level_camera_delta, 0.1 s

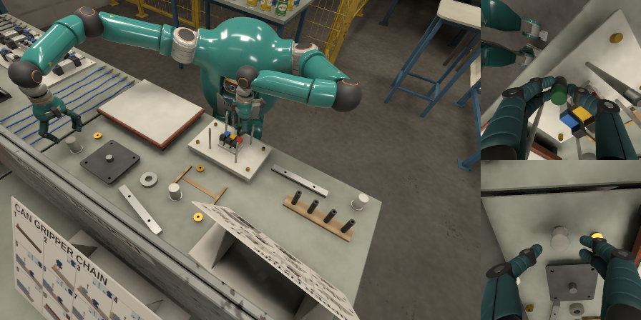R -555 677 608, 1 100 1, 52 -1 85, 58, tips 0 -38 145, 12 37 147, -12 37 147. L 59 686 689, 0 100 1, 22 1 -98, 16, tips 0 17 145, 12 -16 146, -12 -16 146. Base. Camera 765, 7 79 61, 100 -8 0

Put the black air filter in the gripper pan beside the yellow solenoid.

R500500500500500500499t500500500i500500500m500500500 L500505500500500500485t500481491i500517493m500515495 B500500500
